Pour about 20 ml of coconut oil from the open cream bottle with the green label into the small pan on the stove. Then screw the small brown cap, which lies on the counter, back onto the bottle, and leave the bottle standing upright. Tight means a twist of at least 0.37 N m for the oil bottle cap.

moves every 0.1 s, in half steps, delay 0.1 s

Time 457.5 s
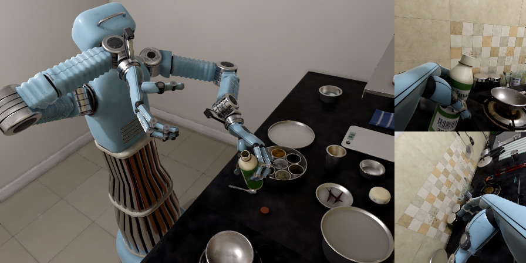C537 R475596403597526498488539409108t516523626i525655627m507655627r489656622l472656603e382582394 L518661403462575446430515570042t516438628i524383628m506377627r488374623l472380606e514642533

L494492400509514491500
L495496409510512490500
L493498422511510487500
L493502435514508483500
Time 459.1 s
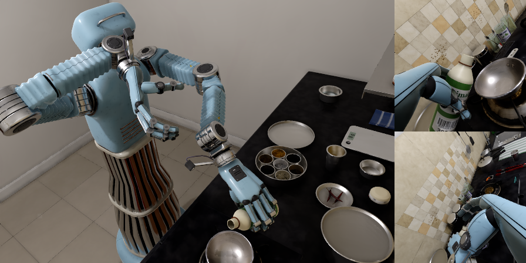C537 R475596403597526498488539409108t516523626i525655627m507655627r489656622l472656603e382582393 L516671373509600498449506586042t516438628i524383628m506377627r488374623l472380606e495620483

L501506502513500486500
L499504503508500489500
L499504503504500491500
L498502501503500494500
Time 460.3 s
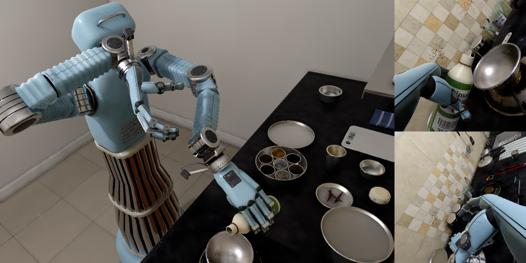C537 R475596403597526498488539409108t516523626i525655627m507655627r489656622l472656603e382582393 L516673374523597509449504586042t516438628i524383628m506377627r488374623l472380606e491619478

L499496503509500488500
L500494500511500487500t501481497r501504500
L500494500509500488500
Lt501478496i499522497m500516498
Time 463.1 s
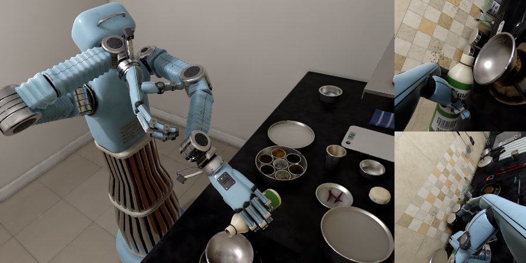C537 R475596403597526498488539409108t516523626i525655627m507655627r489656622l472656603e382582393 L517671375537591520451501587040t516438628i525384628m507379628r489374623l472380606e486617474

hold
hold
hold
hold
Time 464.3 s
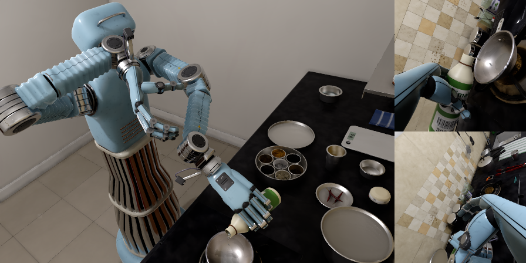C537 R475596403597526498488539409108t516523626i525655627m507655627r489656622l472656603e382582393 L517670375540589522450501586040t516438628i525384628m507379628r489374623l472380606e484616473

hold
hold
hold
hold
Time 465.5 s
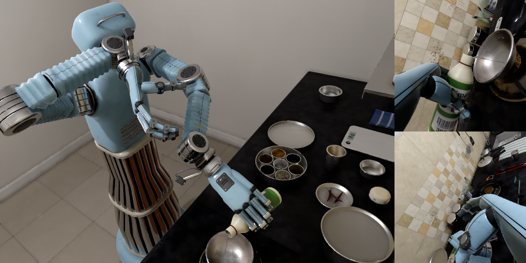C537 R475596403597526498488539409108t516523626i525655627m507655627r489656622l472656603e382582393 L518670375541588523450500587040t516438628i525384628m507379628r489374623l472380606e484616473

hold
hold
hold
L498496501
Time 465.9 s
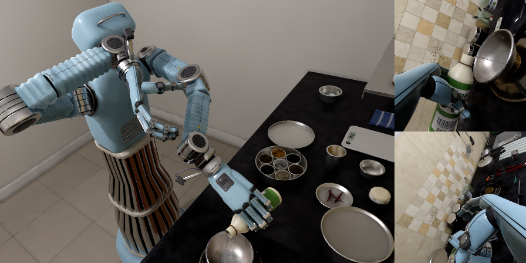C537 R475596403597526498488539409108t516523626i525655627m507655627r489656622l472656603e382582393 L517670375541588523451500587040t516438628i525384628m507379628r489374623l472380606e483616473

L497496499499500498500
hold
hold
hold
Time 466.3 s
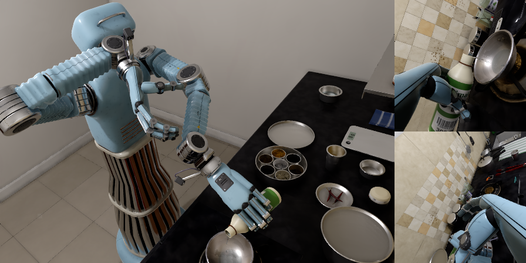C537 R475596403597526498488539409108t516523626i525655627m507655627r489656622l472656603e382582393 L517670375541588523450501587040t516438628i525384628m507379628r489374623l472380606e483616473

hold
hold
L499498503
hold
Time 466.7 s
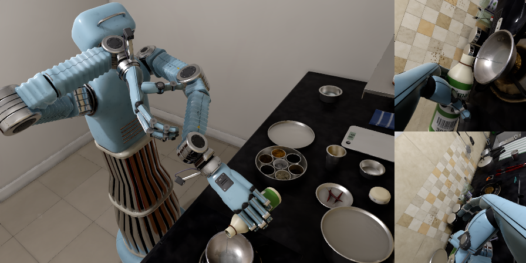C537 R475596403597526498488539409108t516523626i525655627m507655627r489656622l472656603e382582393 L517670375541588523451501587040t516438628i525384628m507379628r489374623l472380606e483616473

hold
hold
hold
hold
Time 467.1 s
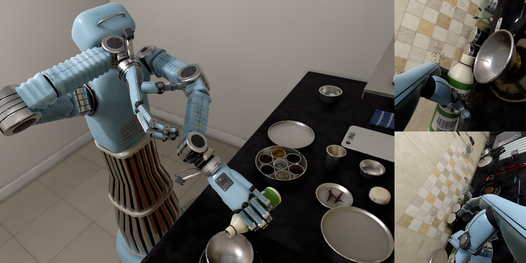C537 R475596403597526498488539409108t516523626i525655627m507655627r489656622l472656603e382582393 L517670375541588523451501587040t516438628i525384628m507379628r489374623l472380606e484616473

hold
hold
L501498502502498499500
hold
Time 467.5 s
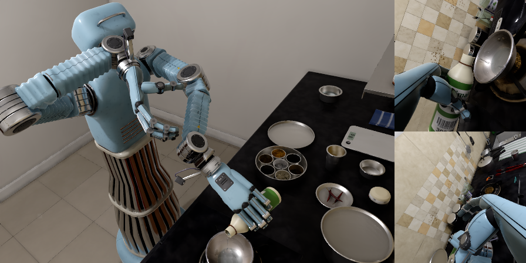C537 R475596403597526498488539409108t516523626i525655627m507655627r489656622l472656603e382582393 L517670375541588523450500587040t516438628i525384628m507379628r489374623l472380606e484616473

hold
hold
hold
hold
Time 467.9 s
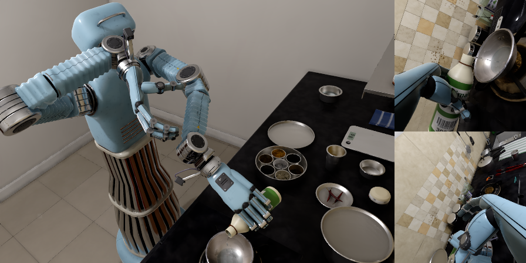C537 R475596403597526498488539409108t516523626i525655627m507655627r489656622l472656603e382582393 L517670375542588524450500586040t516438628i525384628m507379628r489374623l472380606e483616472

hold
hold
hold
hold
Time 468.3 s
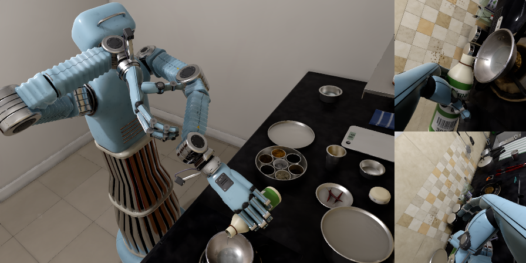C537 R475596403597526498488539409108t516523626i525655627m507655627r489656622l472656603e382582393 L517670375542588524450500586040t516438628i525384628m507379628r489374623l472380606e483616472

hold
hold
L498498501498500501500
L498502501492502507500
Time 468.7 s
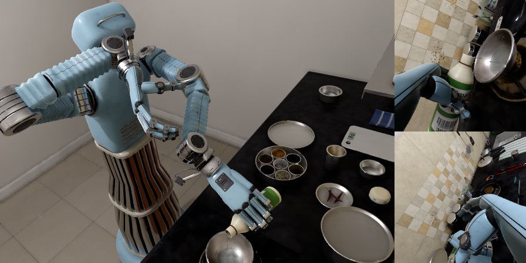C537 R475596403597526498488539409108t516523626i525655627m507655627r489656622l472656603e382582393 L517670375541588524450500586040t516438628i525384628m507379628r489374623l472380606e483616472

L500506500487502514500
L501506502486500519500
L498506501486500519500
L500504500491500512500
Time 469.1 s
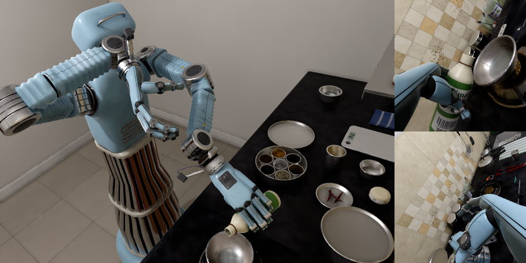C537 R475596403597526498488539409108t516523626i525655627m507655627r489656622l472656603e382582393 L517672375532594515450503587040t516438628i525384628m507379628r489374623l472380606e487617475

hold
hold
hold
hold
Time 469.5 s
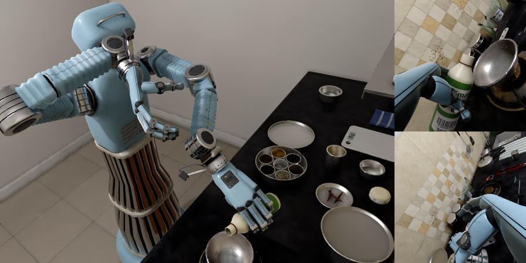C537 R475596403597526498488539409108t516523626i525655627m507655627r489656622l472656603e382582393 L517672374528595513450503587040t516438628i525384628m507379628r489374623l472380606e489618477

hold
hold
L498498501
hold
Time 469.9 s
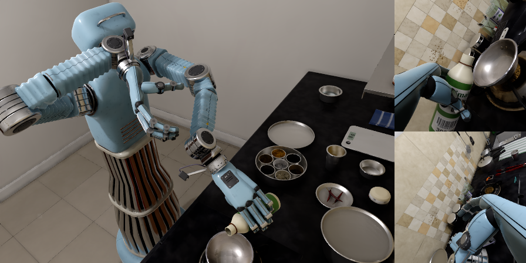C537 R475596403597526498488539409108t516523626i525655627m507655627r489656622l472656603e382582393 L517672375528595513450503587040t516438628i525384628m507379628r489374623l472380606e489618477

hold
hold
hold
hold
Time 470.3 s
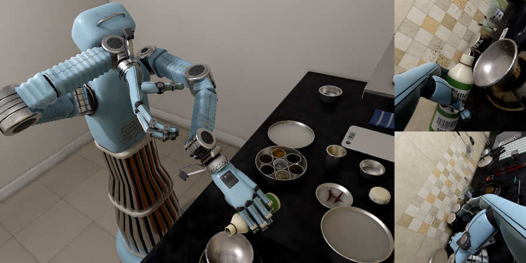C537 R475596403597526498488539409108t516523626i525655627m507655627r489656622l472656603e382582393 L516672375528595513450503587040t516438628i525384628m507379628r489374623l472380606e489618477

hold
hold
hold
Rt500507500i500492500m500492500r500492500l500496503 L498498501497500504500
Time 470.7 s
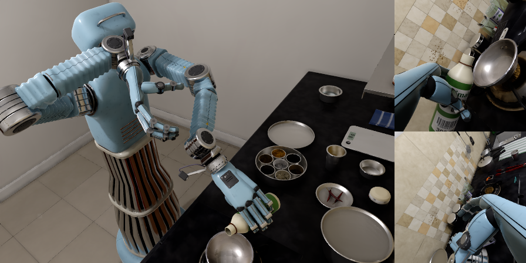C537 R475596403597526498488539409108t516523626i525655627m507655627r489656622l472656603e382582393 L517672375528595513450503587040t516438628i525384628m507379628r489374623l472380606e489618477

Rt500509502i500488500m500489500r500489500l500491503 L498496501493500508500
Rt500510500i500494500m500495500r500495500 L497496499486500515500
Rt500504502i500496500m500495500r500496500l500496500 L496496497480500522500
Rt500503499r500498500 L497494499479500528500
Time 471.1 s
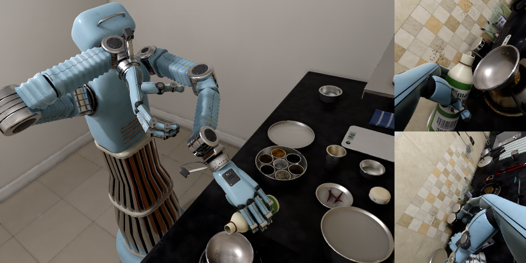C537 R475596403597526498488539409097t516533628i525646627m506647627r489648623l472647606e382582393 L515672374517598503450506586040t516438628i525384628m507379628r489374623l472380606e493619481

Rt500502501m500499500 L498490501477500529500e530508529
Rt500507501i500494501m500498500 L502484503477498529500e529506532
Rt500502499i500499500m500499500 L505478504477500529500e529510534
Rt500501500i500498500m500498500 L506476506477500529500e528512537
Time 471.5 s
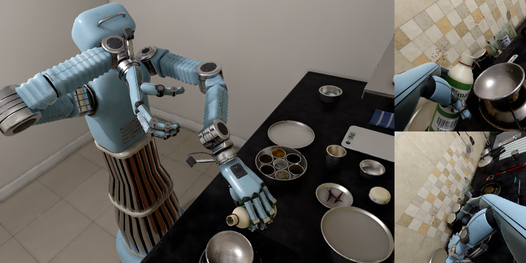C537 R475596403597526498488539409090t516536629i525642628m506644627r489645622l472647606e382582393 L515669373498599488448509585040t516438628i525384628m507379628r489374623l472380606e498621486

Rt500498497i500503499m500501500 L508474507477500529500
Rm500501500 L507474508477500529500
R500500500i500502500 L508474509476500527500
R503512501497498502500 L504480516478500526500
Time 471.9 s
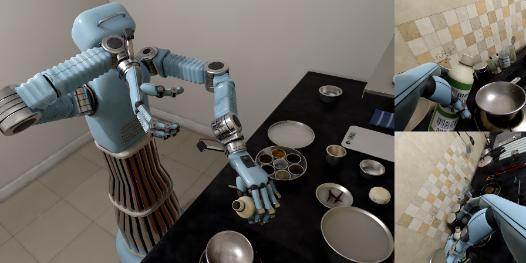C537 R475596403597526498488539409092t516535627i525643627m506644627r489645622l472647606e382582393 L515664374476593471446512583040t516438628i525384628m507379628r489374623l472380606e504624494

R507528501493496504500t500499500 L501486527481500527500
R514552497487492505500 L492494548481502524500
R520572495482486508500 L484504573482502521500
R525586495478484510500 L478512591484502520500
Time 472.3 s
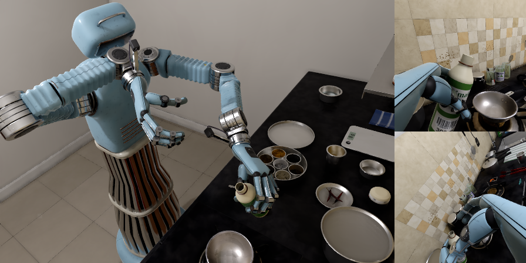C537 R478608402595530502493530405093t516534627i525644628m506644627r489645622l472647606e383587391 L513661384458579456443515581040t516438628i525384628m507379628r489374623l472380606e511633510

R525594495478484510500 L472516601485504522500
R527596494478484510500e523544485 L471520603487506521500e513542612
R524596493476484511500e524544486 L471520603487506519500e503536611
R524596498476484511500e527550487 L468518603486504519500e493534610
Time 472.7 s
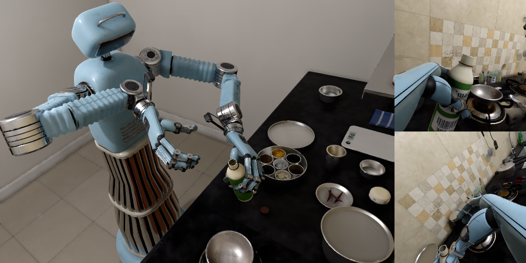C537 R483626401593537507502515401093t516534627i525644628m506644627r489645622l472647606e387594388 L508664403448568449442515580040t516438628i525384628m507379628r489374623l472380606e514642529

R520590503480486509500e531550490 L470520597486504519500e486530602
R511566508485490506500 L476518571492504514500e487518574
R502538512e522516499 L482516542496504509500e490508543
R499528514497498502500e530486508 L486514528497504506500
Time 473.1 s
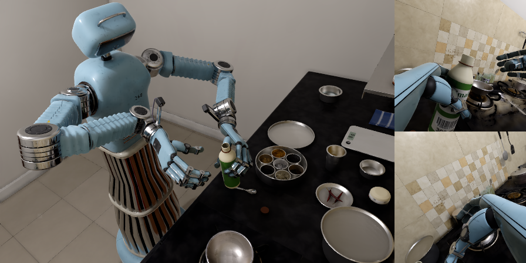C537 R487644403589543511511501401093t516534627i525644628m506644627r489645622l472647606e393605386 L502668421439557444442516580040t516438628i525384628m507379628r489374623l472380606e510650552

R501528518497496502500e547434526 L488514527497502504500
R499528519497496504500e564396549 L491516528497502504500
R496524514497498502500e574396562 L489514529496502505500
R490526515495502503500e576434558 L486524528497502504500
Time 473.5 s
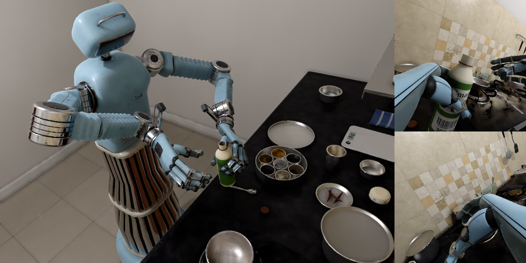C537 R486650406589544512514499401093t516534627i525644628m506644627r489645622l472647606e402592391 L500670427437554444442516580040t516438628i525384628m507379628r489374623l472380606e509652557

R488532523497502504500e572470547 L484532525497502504500
R491536533500500504500e595458580 L483536523
R490536535497498504500e632434646 L484534525499500503500
R487542542495500503500e645464676 L481548531497500504500
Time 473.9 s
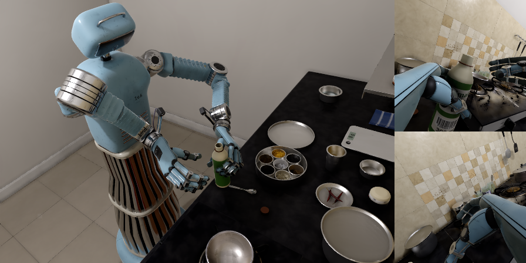C537 R484657412588545512515498401093t516534627i525644628m506644627r489645622l472647606e420581406 L496677432435551444443516580040t516438628i525384628m507379628r489374623l472380606e505656562

R482556554493500504500e631526656 L475568537497500504500
R476568564493498504500e606572610 L476574532499500503500
R475574569496498505500e578598573 L483566519499500503500
R476574568497498504500 L490552510
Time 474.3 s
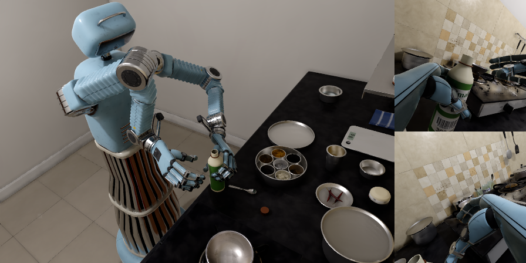C537 R480669424587548512517493402093t516534627i525644628m506644627r489645622l472647606e448584437 L492691439434548443442516580040t516438628i525384628m507379628r489374623l472380606e498664569

R479568565497496502500 L496538505
R483554551497496502500 L500522500
R487536535 L499512498
R492518518 L500504500
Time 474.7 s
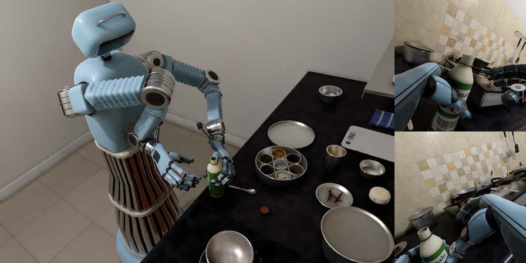C537 R476683436586549512519490402093t516534627i525644628m506644627r489645622l472647606e458605446 L491699440434548443442516580040t516438628i525384628m507379628r489374623l472380606e495668569

hold
R500502500
hold
R498500501498500501500 Lt501476495i498520496m499514497l500502500
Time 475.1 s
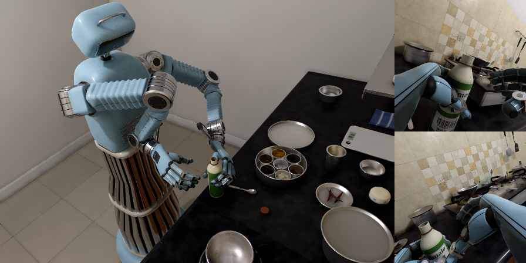C537 R475684438586549512519490402093t516534627i525644628m506644627r489645622l472647606e459609447 L491699440434548443442516580040t516438628i525384628m507379628r489374623l472380606e495668569

L500502500t500489499i499510499m499507499r500502500l500501500
Lt500501500i500500501m500500501r500499500l500499500
Lt500503500i500498500m500498500r500497500l500498500
Lt500504500i500496500m501496500r500495500l500496500
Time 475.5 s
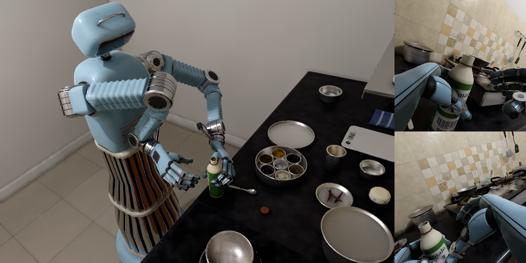C537 R475684438586550512519490402093t516534627i525644628m506644627r489645622l472647606e459609447 L491699440434548442442516580044t517440628i525383628m507378629r489374623l472379606e495668568

Lt500511500i500487499m500489499r500488500l500487500
Lt500523499i499476498m500482499r500485499l501481501
Lt500523498i500477498m499483498r500487499
L497498499t500513499i500489499m499492499r500496500l501493500
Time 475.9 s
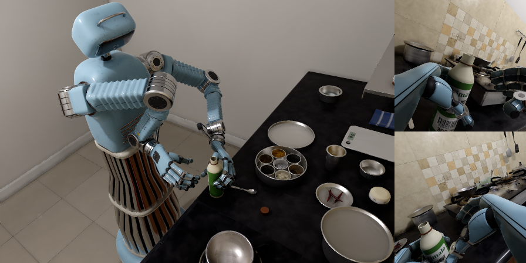C537 R475684438586550512519490402093t516534627i525644628m506644627r489645622l472647606e459609447 L491700440434548443442515580076t517456628i525364627m507363628r489360623l472362607e495668569

Lt500502500i500499501r500501500l500496499
Li500503501m500502500
hold
hold
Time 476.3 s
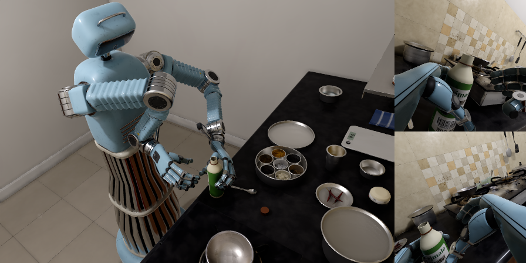C537 R475684438586550512519490402093t516534627i525644628m506644627r489645622l472647606e459609447 L491699440434548443442515580087t517463627i525359627m506359627r489359622l472357606e495668568

hold
hold
hold
hold
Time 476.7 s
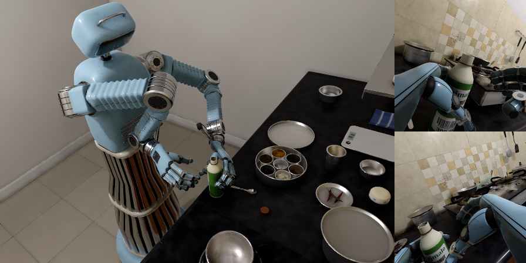C537 R475684438586550512519490402093t516534627i525644628m506644627r489645622l472647606e459609447 L491699440434548443442515580086t517463627i525360627m507360627r489359622l472356606e495668568

hold
hold
hold
hold
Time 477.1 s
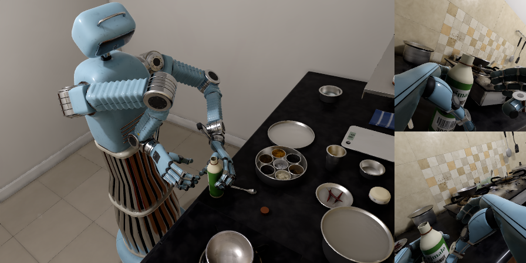C537 R475684438586550512519490402093t516534627i525644628m506644627r489645622l472647606e459609447 L491699440434548443442515580086t517463627i525360627m507360627r489359622l472356606e495668568

hold
hold
hold
hold
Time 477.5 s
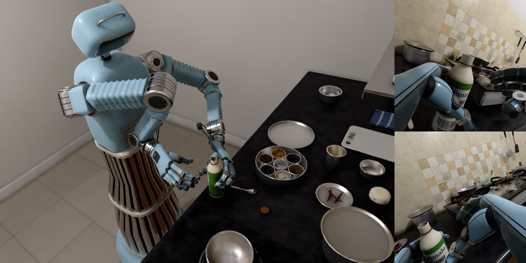C537 R475684438586550512519490402093t516534627i525644628m506644627r489645622l472647606e459609447 L491699440434548443442515580086t517463627i525360627m507360627r489359622l472356606e495668568

L504500503
L508498507
L519494514499502498500
L532488524500504496500
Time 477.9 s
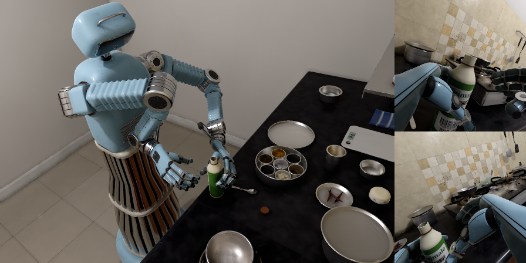C537 R475684438586550512519490402093t516534627i525644628m506644627r489645622l472647606e459609447 L492699441434548443442516580086t517463627i525360627m507360627r489359622l472356606e496667569

L543478528504506491500
L549466530507510484500
L552466519508514477500
L554472502509518472500
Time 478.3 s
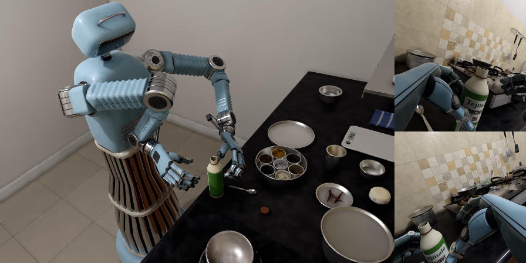C537 R475684438586550512519490402093t516534627i525644628m506644627r489645622l472647606e459609447 L502694447435556448449518584086t517463627i525360627m507360627r489359622l472356606e504652571

R509504500 L550482479511520471500
R520512503 L548494459513518470500
R539522508 L546502447513518470500
R558534513 L546504442511518471500
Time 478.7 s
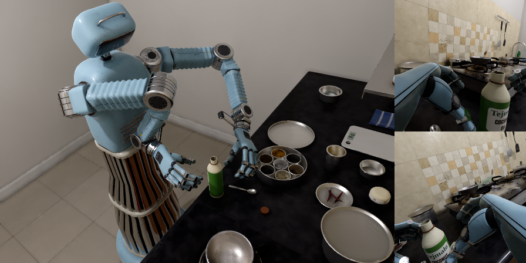C537 R478686438586550512519490402093t516534627i525644628m506644627r489645622l472647606e459609448 L514692442443573462466521592086t517463627i525360627m507360627r489359622l472356606e513634559

R567536513e500518488 L546504442510518469500
R564532512e499520482 L544506443512518468500
R555526508e501514493 L541506442512516468500
R547520510 L541506442510516469500
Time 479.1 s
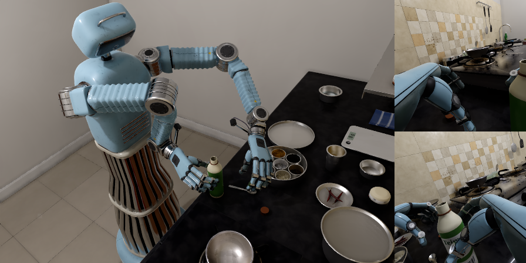C537 R493694441586550511519489402093t516534627i525644628m506644627r489645622l472647606e459613447 L524695430457587477484518597086t517463627i525360627m507360627r489359622l472356606e517626539

R535514510 L542508444511518471500
R524508505e499508494 L540508445511518471500
R512504500e498506488 L531512453510516469500
L522516465509516467500
